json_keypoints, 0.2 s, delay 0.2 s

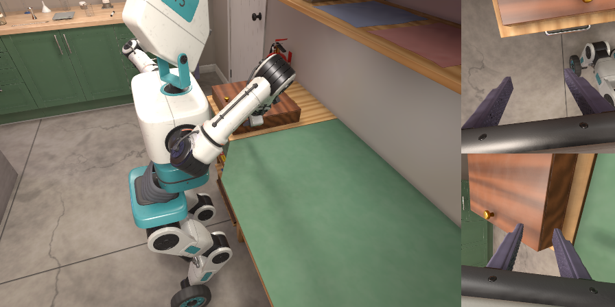R 377 160 104, 3 70 -71, -4 -71 -70, 51. L 238 495 202, 0 0 -100, -2 -100 0, 89. Base. Camera -36 -818 812, 25 71 -66, 94 -34 -1
{"right": {"points": [373.2, 75.6, 189.4, 378.5, 184.9, 129.0, 376.0, 134.9, 79.3]}, "left": {"points": [238.2, 495.2, 321.8, 236.8, 440.1, 202.0, 239.2, 549.4, 201.6]}, "base": [0.0, 0.0, 0.000]}

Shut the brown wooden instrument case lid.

{"right": {"points": [376.2, 21.6, 226.6, 385.0, 139.1, 173.2, 372.5, 70.4, 106.9]}, "left": {"points": [238.3, 495.1, 321.7, 236.7, 439.8, 201.9, 239.2, 549.7, 201.6]}}
